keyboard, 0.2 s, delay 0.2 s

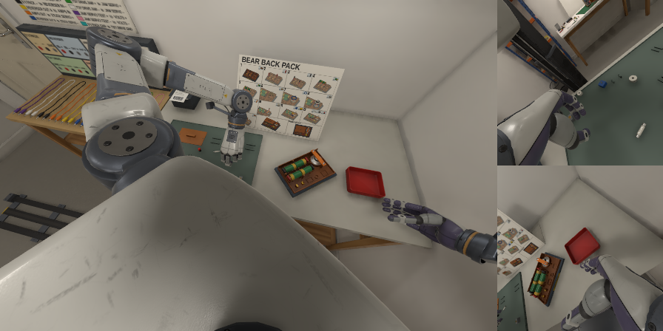R 418 489 128, -83 41 38, 56 61 57, 96, tips 15 -12 123, 21 106 124, 4 106 125, -13 107 122, -28 104 102. L -73 562 355, -1 100 1, 26 -1 97, 24, tips 15 -27 124, 24 -66 125, 6 -66 125, -10 -41 66, -21 -39 59. Base. Head 47 60. Camera 635, 0 87 49, 100 0 0

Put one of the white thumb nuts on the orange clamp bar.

L> a48 f2 s3 q6
